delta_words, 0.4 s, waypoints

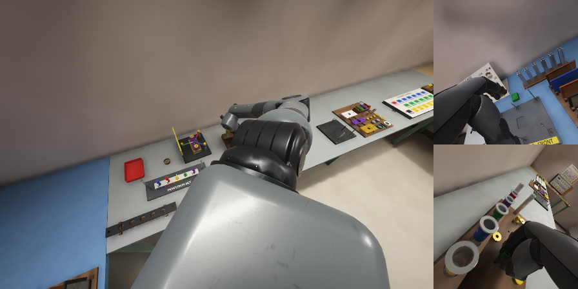R 143 743 586, -6 100 -4, 93 7 37, 3, tips 16 39 122, 25 61 124, 6 57 123, -13 40 63. L -421 451 -323, -1 100 -1, 82 1 57, 96, tips 17 13 122, 29 -106 123, 6 -107 125, -18 -107 121. Base. Head -65 54. Camera 799, 0 81 59, 100 0 0

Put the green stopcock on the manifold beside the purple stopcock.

R left 25 up 84 near 20 tipaway 0 close 3t504523490i499483493m500488494r500500496 L near 1 B500500500
